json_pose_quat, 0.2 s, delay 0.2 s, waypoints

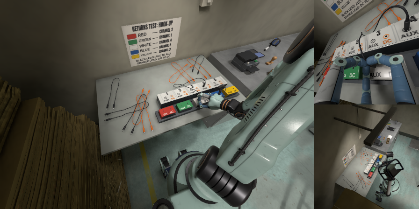R 339 -192 954, 82 33 -47, -24 -55 -80, 1, tips 0 -5 133, 12 2 131, -7 3 132. Base. Camera 39 189 1503, 51 -17 -85, -31 -95 0
{"arm": {"position": [0.339, -0.192, 0.954], "rotation": [0.355, -0.799, 0.313, -0.371], "gripper": 0.001, "thumb": [0.000, -0.005, 0.133], "index": [0.012, 0.002, 0.131], "middle": [-0.007, 0.003, 0.132]}, "base": [0.000, 0.000, 0.000]}

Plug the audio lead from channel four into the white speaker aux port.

{"arm": {"position": [0.338, -0.192, 0.954], "rotation": [0.356, -0.798, 0.309, -0.374], "gripper": 0.043, "thumb": [0.000, -0.030, 0.132], "index": [0.025, 0.015, 0.132], "middle": [-0.024, 0.014, 0.133]}}
